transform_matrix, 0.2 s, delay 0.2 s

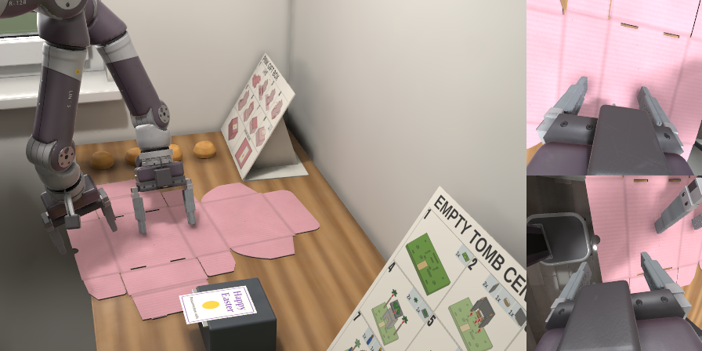R 302 -52 915, 22 26 -94, 97 8 24, 92. L 473 9 870, 0 -43 -90, -100 0 0, 93. Base. Camera 174 -1296 1673, 32 83 -46, 93 -36 1
right matrix: -0.138 0.966 0.217 0.302 0.963 0.080 0.258 -0.052 0.232 0.245 -0.941 0.915; gripper: 0.092
left matrix: -0.002 -1.000 0.003 0.473 -0.903 0.000 -0.429 0.009 0.429 -0.003 -0.903 0.870; gripper: 0.093
base: 0.000 0.000 0.000

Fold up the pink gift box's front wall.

right matrix: -0.138 0.966 0.218 0.302 0.963 0.079 0.257 -0.052 0.231 0.245 -0.941 0.915
left matrix: -0.006 -1.000 0.003 0.460 -0.904 0.004 -0.427 0.009 0.427 -0.006 -0.904 0.863; gripper: 0.094
